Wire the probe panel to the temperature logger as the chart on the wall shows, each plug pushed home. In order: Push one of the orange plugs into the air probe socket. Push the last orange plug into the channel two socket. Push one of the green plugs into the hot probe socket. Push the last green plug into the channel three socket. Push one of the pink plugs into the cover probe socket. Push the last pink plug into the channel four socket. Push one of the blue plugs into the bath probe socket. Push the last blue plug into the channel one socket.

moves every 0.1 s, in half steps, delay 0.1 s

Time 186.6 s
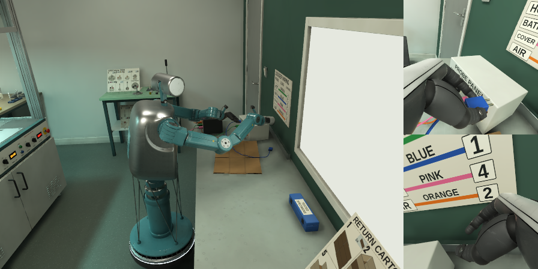C523 R596672702505553585600500494013t515527625i515566626m506543574e519670614 L549674719582557497496500400009t518470624i516436626m507455563e471672751

Lt500483495 B501495556
B500496550
B500496542
B500497535
Lt501483494i502518494 B500498527
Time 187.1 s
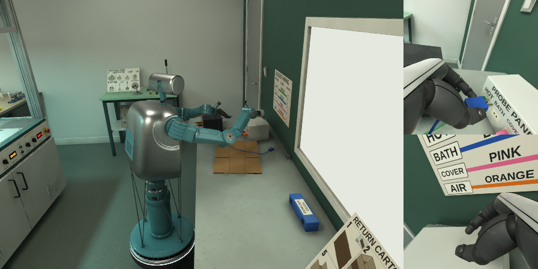C523 R584672733489553584599500512013t515527625i515566626m506543574e525670633 L534674741581557512514500401009t517470624i516435626m507455563e452672759

R500500500 Lt501484495 B500498520
B500499512
Li503517495
hold
hold
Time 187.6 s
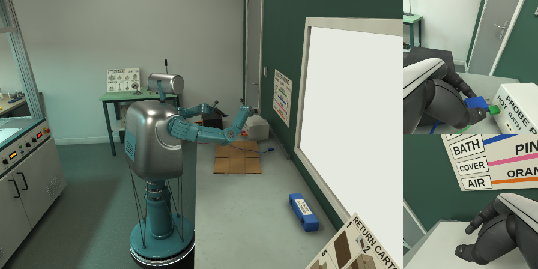C523 R581672740486553584599500516013t515527625i515566626m506543574e525670637 L531674746581557515518500402009t517470624i515435626m507455563e448672760

hold
hold
hold
hold
hold
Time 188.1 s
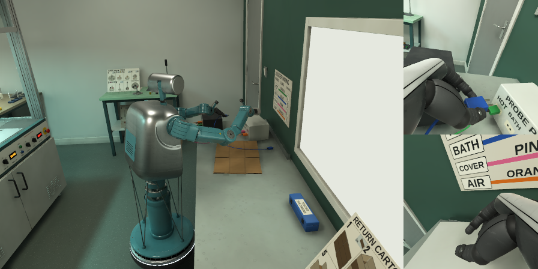C523 R581672740486553584599500516013t515527625i515566626m506543574e525670637 L531674746581557515518500402009t517470624i515435626m507455563e448672760

hold
hold
hold
R500510504 L508516502
R503520510 L518536504501502502500
R505530513500502500500 L531556506
